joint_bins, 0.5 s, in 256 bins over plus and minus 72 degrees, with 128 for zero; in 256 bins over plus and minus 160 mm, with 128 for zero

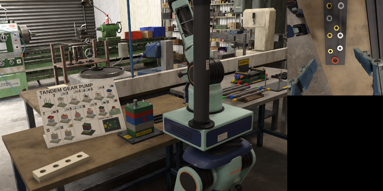R joints 9 33 -35 118 30 38 26, 361 -259 127, 0 0 -100, 100 0 0, 98. Torso joints 425. Base. Camera -723 800 608, 80 -54 -27, -57 -82 -5

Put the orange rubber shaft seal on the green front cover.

147 146 139 119 138 120 112 180 128 128 128 128
